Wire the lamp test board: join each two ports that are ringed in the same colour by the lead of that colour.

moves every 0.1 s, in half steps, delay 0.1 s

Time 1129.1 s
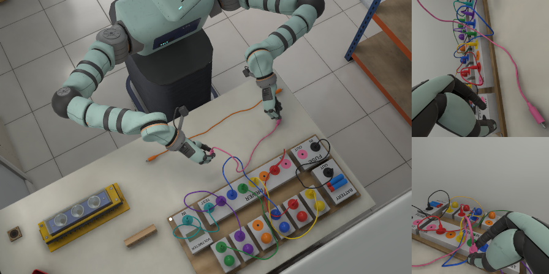C567 R504790360554578532550500414001t511529605i513549606m505537556e399770393 L560809403559580490516500599010t513477604i513445605m505463562e586777487

L503504504501464492500
L502506502501464492500
L502506502502464491500
L502506502502466491500
L502506502502466491500
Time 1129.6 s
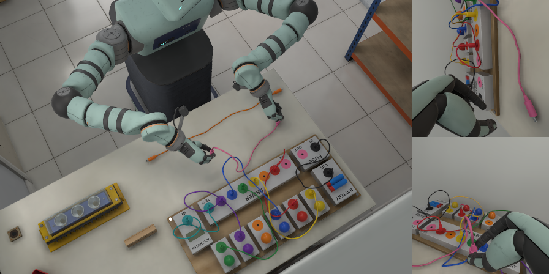C567 R504790360554578532550500414001t511529605i513549606m505537556e399770393 L562812404565575516478498598010t513477604i513445605m505463562e579772476

L502506502502464491500
L502506500501464492500
L502506500501466492500
L502506502502466491500
L500506502502464491500
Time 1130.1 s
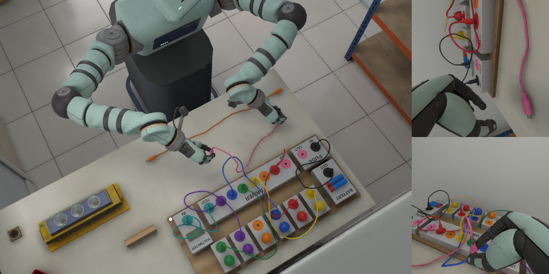C567 R504790360554578532550500414001t511529605i513549606m505537556e399770393 L563814404562570537450499586010t513477604i513445605m505463562e568767467

L500506500501464492500
L502506500501466492500
L502506500503466493500
L502506502503466493500
L502506502501468492500
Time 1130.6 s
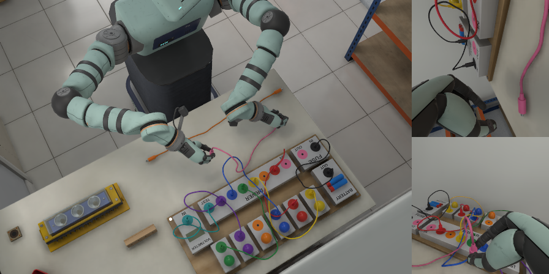C567 R504790360554578532550500414001t511529605i513549606m505537556e399770393 L563817404550564558423502564010t513477604i513445605m505463562e554764458

L502504502499474494500
L500502502499484496500
L501500504502492498500
L501498504500498500500
hold
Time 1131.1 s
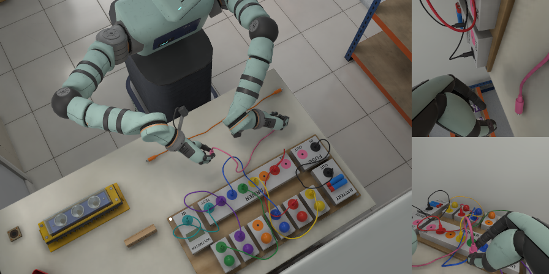C567 R504790360554578532550500414001t511529605i513549606m505537556e399770393 L563818404540561568412506547010t513477604i513445605m505463562e545766453

L501496504
hold
hold
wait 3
L501506504
L501518504500498500500
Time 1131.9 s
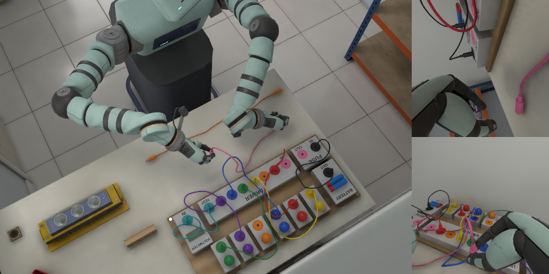C567 R504790360554578532550500414001t511529605i513549606m505537556e399770393 L563818404540561568412506547010t513477604i513445605m505463562e545766453

L501530504500496500500
L500538502500496500500
L498536502
L499530504e504532489
L501522504e507530493
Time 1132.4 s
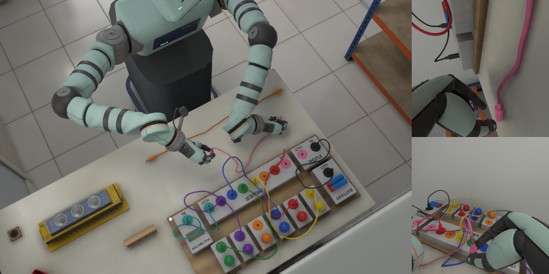C567 R504790360554578532550500414001t511529605i513549606m505537556e399770393 L563828404539561569411506545010t513477604i513445605m505463562e544771451

L501516504498500500500
L501510504
L501506504
hold
hold
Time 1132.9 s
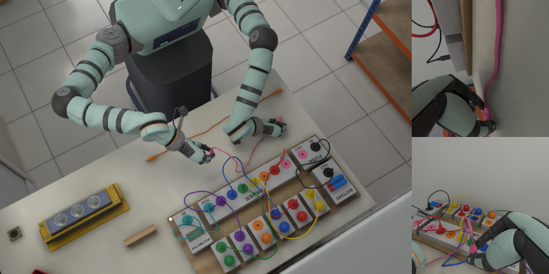C567 R504790360554578532550500414001t511529605i513549606m505537556e399769393 L563832404539562569411506545010t511477604i513445605m505463562e545775450

Lt502498500i500501500
Lt502496500i500504500
hold
L501498504t501496500i500504500
Lt501496500i500504500
Lt502496500i501504500
Lt502496500i501504500
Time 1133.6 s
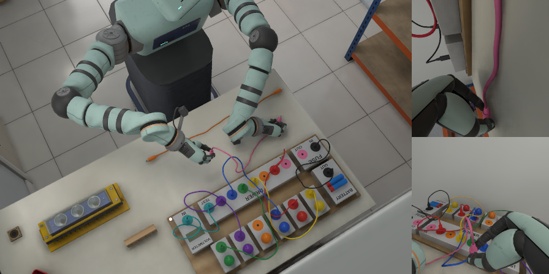C567 R504790360554578532550500414001t511529605i513549606m505537556e399770393 L563832404538562569411506545005t511473604i513449605m505463562e546775450

Lt502499500i500501500
Lt502492498i501509497m500500499
Lt503484494i503516493m500500497
Lt504479491i504520490
Lm500500497
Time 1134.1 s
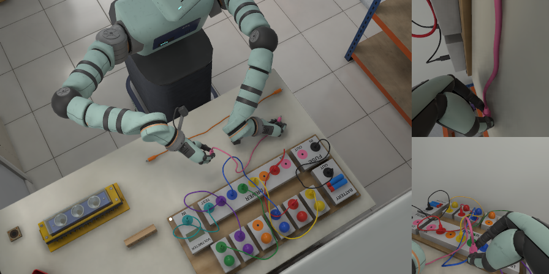C567 R504790360554578532550500414001t511529605i513549606m505537556e399770393 L563832404539562569411506545001t511471604i514452605m505463561e546775450

Li503520491m500500497
hold
Lm500500497
R503496504 L501496504t503482493i503519491
R507498503 L498486502t503484495i503517493m500500498
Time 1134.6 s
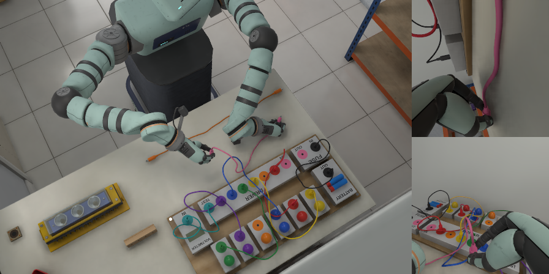C567 R504790360554578532550500414001t511529605i513549606m505537556e399770393 L563832404539562569411506545000t512470604i514452605m505463557e545775450

R513498502 L498472500496500503500t503486495i502516493m500500498
R520498500 L496450499493502505500t503492498i498510496m500500498
R529500501 L495430497491504508500t505496499i495505498
R531500502 L495420495489504508500i498505498m500499499
R533502502 L497416492488504510500m500499500
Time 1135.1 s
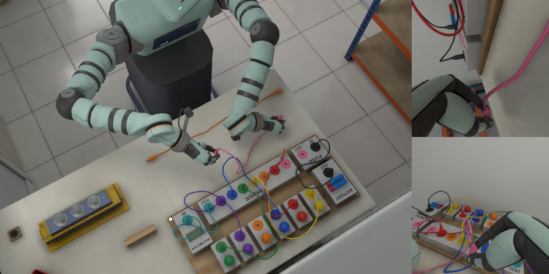C567 R509790360554578532551500414001t511529605i513549606m505537556e404770392 L562822403537566565411505546001t511471604i515452605m505463554e546768453

R533502500 L500412488482504515500t501494498m500500501e516474521
R533502500 L503410485479506518500e522480522
R533502500 L509416482475506521500
R531500500 L512426479473508521500i501505499m500500501
R531502502 L514440479471508522500t500493498i501506498
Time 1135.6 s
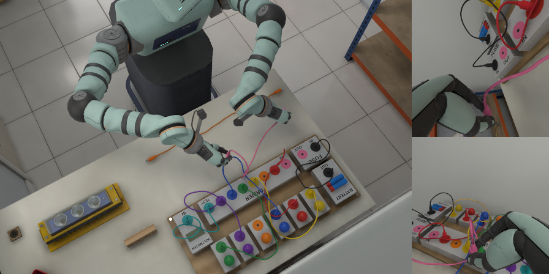C567 R517792359554578532551500414001t511529605i513549606m505537556e412770390 L561801398530579553413500550002t513472604i513451605m506463554e550758460

R533502500 L517454481472508523500t500492498i501508498m500500499
R533502500 L521466480472508523500t500491498i502509497
R533502500 L523474480471508522500t500492498i501508497
R531502500e538504499 L523480480471508522500t500491497i501509496m500499499
R531500500e537504501 L523486480472508523500t500492497i501507497
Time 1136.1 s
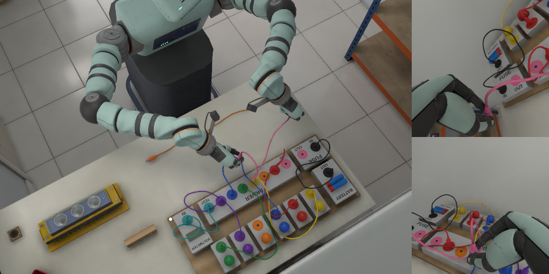C567 R526793358554578532551500414001t511529605i513549606m505537556e421771389 L566789390514595527417496556002t513471604i514452605m506463554e558758465

R531500500e539506501 L525492479472508523500t500494498i501506498
R531502500e537510501 L525498479471508522500t500492498i501507498
R531502500e541512501 L523502480471510522500t501491497i502509497
R531504500e541510503 L523504480472510523500t501490497i502510497
R531502500 L525510479472508523500t501491497i501509497
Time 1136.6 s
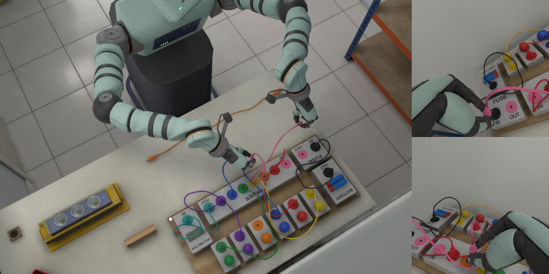C567 R535794357554578532551500414001t511529605i513549606m505537556e430771390 L572787382491600499424494565002t512471604i514451605m506462553e569763470

R531502500 L523516482472508523500t501490497i501510496
R531502500 L521524484472508523500t501489497i501511496
R529502501 L519532484472508523500t501488496i502512496
R529502501 L518546485472508523500
R531502500 L516558487473506521500
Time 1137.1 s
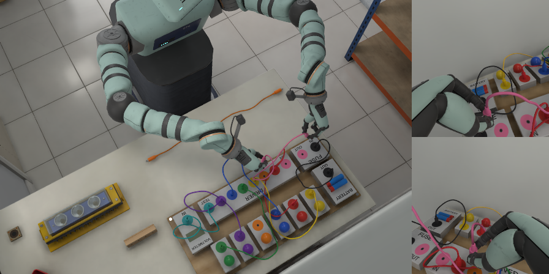C567 R543796357554578532551500414001t511529605i513549606m505537556e440773391 L578792376471593477430496571002t511471604i513452605m506462553e579774476

R530502499 L511562492477506518500
R526500499 L504558497482506513500t502490497i502510496
R519500503 L500540500489502508500t502494499i501506498
R511498502 L498522502495502505500t502496499i501505498m500501501
L496510503
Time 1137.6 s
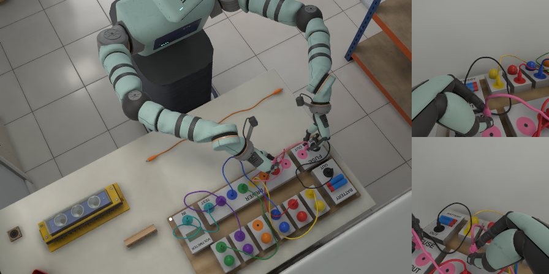C567 R552797356554578532551500414001t511529605i513549606m505537556e449776394 L581808372455580461435500576002t511471604i514452605m506462553e586787482

R498498502 Lt501494498m500501502
hold
hold
hold
hold
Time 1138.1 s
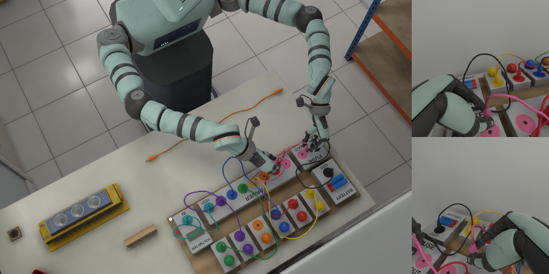C567 R554797356554578532551500414001t511529605i513549606m505537556e451776394 L581810372453579461435500576002t511472604i514451605m506463555e587789482

R494496503 L496494501
R493496505 L494494499
L494496501
R496496503
hold
hold
